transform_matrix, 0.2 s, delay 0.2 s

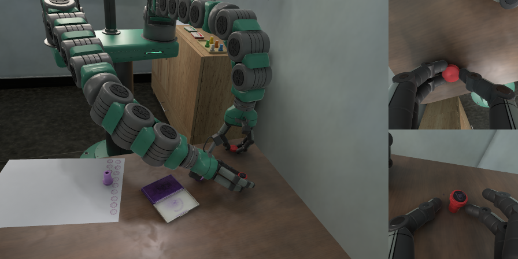R 951 40 20, 39 81 -43, 91 -28 30, 46, tips 0 -25 146, 12 51 147, -12 25 144. L 834 112 17, 0 0 -100, -52 -85 0, 15, tips 0 15 144, 12 -16 146, -12 -17 146. Camera 1297 -373 519, -67 48 -57, 51 85 12
right matrix: -0.117 0.912 0.393 0.951 0.510 -0.285 0.812 0.040 0.852 0.295 -0.432 0.020; gripper: 0.046; thumb: 0.000 -0.025 0.146; index: 0.012 0.051 0.147; middle: -0.012 0.025 0.144
left matrix: 0.852 -0.524 -0.002 0.834 -0.524 -0.852 0.001 0.112 -0.002 0.000 -1.000 0.017; gripper: 0.015; thumb: 0.000 0.015 0.144; index: 0.012 -0.016 0.146; middle: -0.012 -0.017 0.146

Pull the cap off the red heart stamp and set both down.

right matrix: -0.119 0.911 0.395 0.940 0.512 -0.285 0.810 0.018 0.851 0.299 -0.432 0.041; gripper: 0.048; thumb: 0.000 -0.028 0.146; middle: -0.012 0.025 0.145
left gripper: 0.018; thumb: 0.000 0.018 0.144; index: 0.012 -0.017 0.146; middle: -0.012 -0.019 0.146
